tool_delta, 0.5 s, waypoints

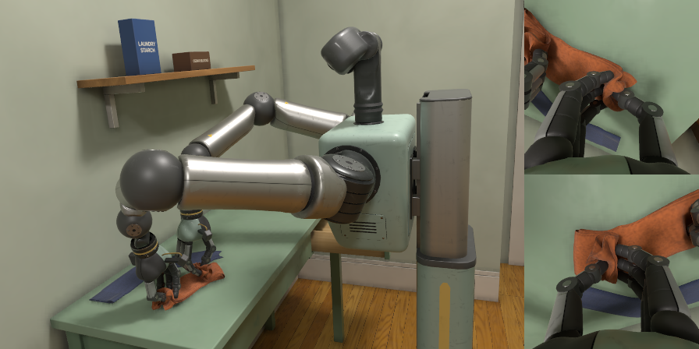R -218 523 1102, 0 100 0, -79 0 -61, 11, tips 0 -14 144, 23 13 146, 0 15 147, -23 14 146. L -286 535 982, 10 95 29, -30 31 -90, 5, tips 0 7 143, 23 -6 145, 0 -15 148, -23 -5 144. Base. Camera 1362, -2 24 97, 100 8 0

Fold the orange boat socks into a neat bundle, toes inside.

R499510491500500500516t500491501i500508500m500506500r500508500 L500500500500500500495t500490496i500503498m500511496r500502499 B500500500
